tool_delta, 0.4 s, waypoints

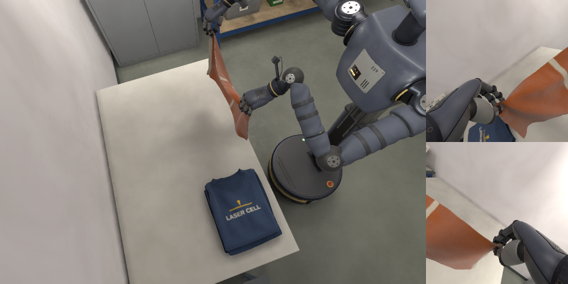R -32 860 973, -12 98 -16, -90 -18 -41, 0, tips 13 47 121, 22 55 125, 3 56 124, -12 50 122, -28 53 109. L 108 875 576, -19 98 5, 95 18 25, 1, tips 17 -43 123, 28 -58 125, 4 -59 126, -12 -51 122, -28 -54 109. Base. Camera 2113, -3 90 43, 100 4 0

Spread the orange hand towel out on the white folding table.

R500500500t507525485i497480490m501490496r500500500l500501500 L500500500500500500499t503469483i492520491m500513494r500500500 B500500500
